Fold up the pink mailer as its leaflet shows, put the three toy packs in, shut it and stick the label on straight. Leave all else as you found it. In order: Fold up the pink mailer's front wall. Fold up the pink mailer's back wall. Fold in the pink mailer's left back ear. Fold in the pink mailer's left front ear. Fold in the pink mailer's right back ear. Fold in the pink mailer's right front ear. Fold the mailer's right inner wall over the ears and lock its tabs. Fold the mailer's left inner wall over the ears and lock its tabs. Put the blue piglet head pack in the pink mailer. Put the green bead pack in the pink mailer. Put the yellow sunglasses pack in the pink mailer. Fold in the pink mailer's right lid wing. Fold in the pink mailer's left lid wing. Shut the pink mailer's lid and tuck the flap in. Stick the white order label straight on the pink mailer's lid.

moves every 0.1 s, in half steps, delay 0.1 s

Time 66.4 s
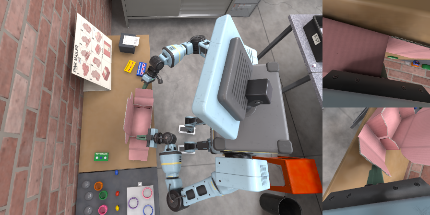C573 R483756355457574448455433441000e574720422 L476764279412547510490502401003e532727198

R498464463525490523500
R497468461525490523500
R496472459523488524500
R497476455523488524500
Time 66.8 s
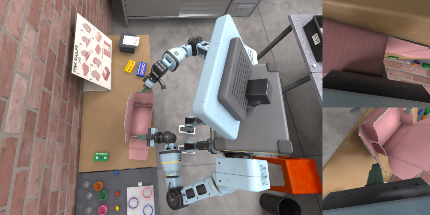C573 R483749346448575459472439426000e570721420 L476765279412546509490500400003e532728199

R496480453525490523500
R495486451525490523500
R492490452524490521500
R478492467527492512500
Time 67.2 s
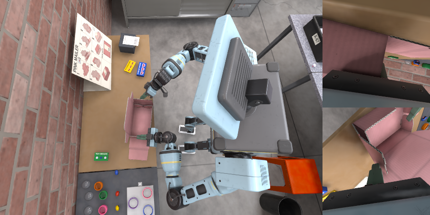C573 R482745336437571468489451414000e564725413 L476765279412546509490500400003e532728199

R464494483532498501520
R470504487535500496500
R488514485537500496540
R498522484537500496528e453498457
